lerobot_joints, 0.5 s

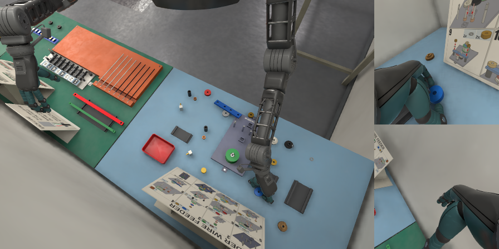R joints -30 59 47 129 66 -80 14, 405 -466 411, 0 0 -100, 100 0 0, 96, tips 15 -12 123, 21 106 124, 4 106 125, -13 107 122. L joints 26 13 -29 52 -11 -45 79, 636 263 -3, 14 -15 -98, -76 -65 -1, 28, tips 16 -17 107, 16 -77 107, 6 -44 75, -10 -40 66. Torso joints 525. Base. Camera 751 64 974, -40 -12 -91, -6 99 -10
{"right_j1.pos": -30.4, "right_j2.pos": 59.1, "right_j3.pos": 47.1, "right_j4.pos": 128.5, "right_j5.pos": 66.4, "right_j6.pos": -79.7, "right_j7.pos": 14.1, "right_grip.pos": 100, "right_thumb_x.pos": 14.9, "right_thumb_y.pos": -12.0, "right_thumb_z.pos": 123.1, "right_index_x.pos": 21.1, "right_index_y.pos": 105.6, "right_index_z.pos": 124.2, "right_middle_x.pos": 3.9, "right_middle_y.pos": 106.3, "right_middle_z.pos": 125.3, "right_ring_x.pos": -12.5, "right_ring_y.pos": 106.7, "right_ring_z.pos": 121.6, "left_j1.pos": 25.6, "left_j2.pos": 12.8, "left_j3.pos": -29.4, "left_j4.pos": 52.4, "left_j5.pos": -11.3, "left_j6.pos": -45.5, "left_j7.pos": 79.0, "left_grip.pos": 30, "left_thumb_x.pos": 15.6, "left_thumb_y.pos": -16.8, "left_thumb_z.pos": 106.7, "left_index_x.pos": 16.2, "left_index_y.pos": -76.6, "left_index_z.pos": 107.3, "left_middle_x.pos": 6.1, "left_middle_y.pos": -43.8, "left_middle_z.pos": 74.7, "left_ring_x.pos": -10.0, "left_ring_y.pos": -40.0, "left_ring_z.pos": 65.7, "t1.pos": 525.3, "forward.pos": 0.0, "left.pos": 0.0, "turn_left.pos": 0.0}

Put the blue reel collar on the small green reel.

{"right_j1.pos": -30.3, "right_j2.pos": 59.2, "right_j3.pos": 47.1, "right_j4.pos": 128.5, "right_j5.pos": 66.4, "right_j6.pos": -79.7, "right_j7.pos": 14.1, "right_grip.pos": 100, "right_thumb_x.pos": 14.9, "right_thumb_y.pos": -12.0, "right_thumb_z.pos": 123.1, "right_index_x.pos": 21.1, "right_index_y.pos": 105.6, "right_index_z.pos": 124.3, "right_middle_x.pos": 3.9, "right_middle_y.pos": 106.3, "right_middle_z.pos": 125.3, "right_ring_x.pos": -12.6, "right_ring_y.pos": 106.7, "right_ring_z.pos": 121.6, "left_j1.pos": 25.5, "left_j2.pos": 12.8, "left_j3.pos": -29.4, "left_j4.pos": 52.4, "left_j5.pos": -11.4, "left_j6.pos": -45.4, "left_j7.pos": 79.1, "left_grip.pos": 18, "left_thumb_x.pos": 17.3, "left_thumb_y.pos": -23.1, "left_thumb_z.pos": 106.6, "left_index_x.pos": 17.4, "left_index_y.pos": -66.6, "left_index_z.pos": 108.2, "left_middle_x.pos": 6.1, "left_middle_y.pos": -43.8, "left_middle_z.pos": 74.8, "left_ring_x.pos": -10.0, "left_ring_y.pos": -40.1, "left_ring_z.pos": 65.6, "t1.pos": 525.3, "forward.pos": -0.1, "left.pos": -0.1, "turn_left.pos": 0.0}
